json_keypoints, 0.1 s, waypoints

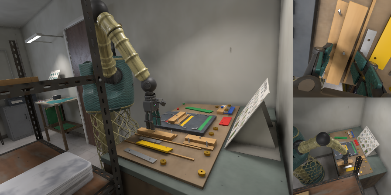R 443 -610 81, 0 1 -100, -50 -87 -1, 55. Camera 563 -1425 404, -17 97 -19, 98 15 -12
{"arm": {"points": [442.3, -611.0, 201.1, 461.5, -577.7, 81.4, 424.4, -642.7, 80.8]}}

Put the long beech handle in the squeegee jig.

{"arm": {"points": [441.7, -611.1, 179.9, 460.8, -577.9, 60.2, 423.6, -642.8, 59.6]}}
